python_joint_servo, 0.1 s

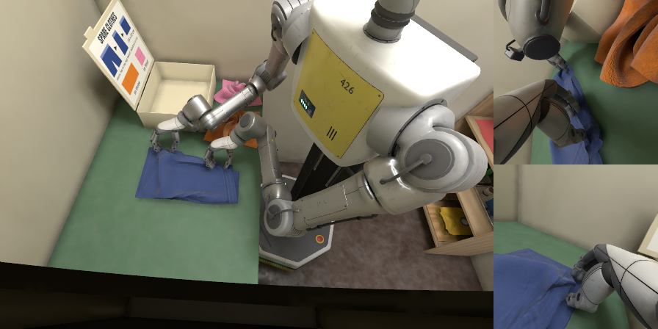R joints -16 28 -14 111 -6 -37 60, 505 -363 813, 37 23 -90, 88 -39 26, 35, tips 14 25 134, 25 76 135, 6 76 135, -11 76 131. L joints 33 -7 -99 91 -12 -98 61, 332 -201 812, 27 33 -90, -78 63 -1, 35, tips 14 -25 134, 25 -76 135, 6 -76 136, -11 -76 131. Torso joints 822. Base. Camera 480 268 1654, -25 -43 -87, -89 45 3
right.servo_j([-0.273, 0.485, -0.244, 1.933, -0.106, -0.647, 1.043])
right.gripper.move(0.035)
right.move_thumb(0.014, 0.025, 0.134)
right.move_index(0.025, 0.076, 0.135)
right.move_middle(0.006, 0.076, 0.135)
right.move_ring(-0.011, 0.076, 0.131)
left.servo_j([0.576, -0.126, -1.729, 1.593, -0.208, -1.711, 1.061])
left.gripper.move(0.035)
left.move_thumb(0.014, -0.025, 0.134)
left.move_index(0.025, -0.076, 0.135)
left.move_middle(0.006, -0.076, 0.136)
left.move_ring(-0.011, -0.076, 0.131)
torso.move(0.822)
base.move(0.000, 0.000, 0.000)

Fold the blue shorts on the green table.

right.servo_j([-0.267, 0.508, -0.253, 1.957, -0.091, -0.682, 1.040])
right.move_index(0.025, 0.077, 0.135)
left.servo_j([0.576, -0.121, -1.716, 1.618, -0.202, -1.717, 1.055])
